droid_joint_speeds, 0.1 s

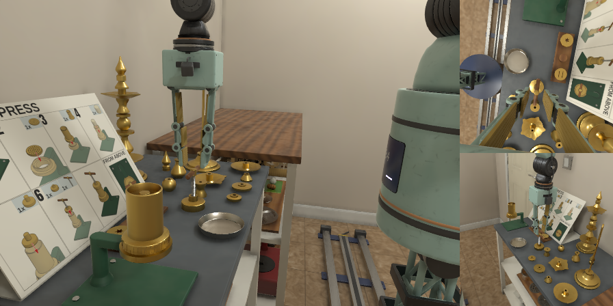R joints -10 43 130 1 8 -82, 599 102 134, 0 0 -100, 100 2 0, 39. Torso joints 217. Camera 361 801 344, 20 -94 -26, -98 -22 3

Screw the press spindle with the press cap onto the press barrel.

[-0.01, 0.15, -0.04, 0.02, -0.11, -0.02, 0.82, 0.000]
